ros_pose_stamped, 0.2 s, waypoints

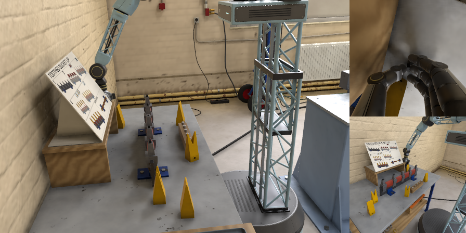R 777 -21 27, -5 13 -99, 37 -92 -14, 5, tips 0 -14 176, 30 9 178, 0 14 178, -30 9 178. Camera 425 1503 660, -1 -93 -37, -100 2 -4
pose: {position: {x: 0.7770, y: -0.0208, z: 0.0274}, orientation: {x: -0.979, y: -0.192, z: 0.014, w: 0.068}}
gripper: {position: 0.0051}
thumb: {thumb_x: 0.0000, thumb_y: -0.0141, thumb_z: 0.1759}
index: {index_x: 0.0303, index_y: 0.0091, index_z: 0.1777}
middle: {middle_x: 0.0000, middle_y: 0.0143, middle_z: 0.1784}
ring: {ring_x: -0.0303, ring_y: 0.0091, ring_z: 0.1777}

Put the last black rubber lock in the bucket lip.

pose: {position: {x: 0.7782, y: -0.0217, z: 0.0390}, orientation: {x: -0.978, y: -0.197, z: 0.013, w: 0.068}}
gripper: {position: 0.0000}
thumb: {thumb_x: 0.0000, thumb_y: -0.0104, thumb_z: 0.1744}
index: {index_x: 0.0303, index_y: 0.0087, index_z: 0.1775}
middle: {middle_x: 0.0000, middle_y: 0.0093, middle_z: 0.1774}
ring: {ring_x: -0.0303, ring_y: 0.0087, ring_z: 0.1776}
